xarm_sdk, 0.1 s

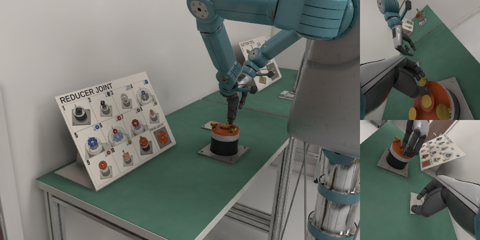R 528 -146 104, 0 0 -100, 25 97 0, 10, tips 16 29 124, 15 65 126, 7 43 74. L 421 21 122, 0 0 -100, -59 81 0, 26, tips 15 -26 124, 24 -67 125, 6 -67 125. Base. Camera -364 1022 589, 68 -64 -36, -68 -73 3
right.set_servo_cartesian([527.9, -145.7, 104.1, 179.9, -0.2, 165.3])
right.set_gripper_position(92)
right.move_thumb(15.5, 28.6, 124.2)
right.move_index(15.4, 64.7, 125.6)
right.move_middle(6.6, 43.3, 74.3)
left.set_servo_cartesian([421.0, 20.9, 121.9, -179.9, 0.2, -144.1])
left.set_gripper_position(231)
left.move_thumb(15.2, -26.0, 124.2)
left.move_index(24.1, -67.1, 125.3)
left.move_middle(6.4, -67.1, 124.9)
base.move(0.0, 0.0, 0.0)

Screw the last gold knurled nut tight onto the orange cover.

right.set_servo_cartesian([528.0, -145.6, 104.1, 179.9, -0.2, 165.3])
right.set_gripper_position(94)
right.move_thumb(15.6, 28.0, 124.2)
right.move_index(15.3, 65.4, 124.7)
right.move_middle(6.6, 43.4, 74.5)
left.set_servo_cartesian([420.9, 20.0, 121.5, -179.7, 0.3, -122.8])
left.move_thumb(15.4, -26.3, 124.2)
left.move_index(24.1, -66.8, 125.3)
left.move_middle(6.4, -66.4, 124.8)
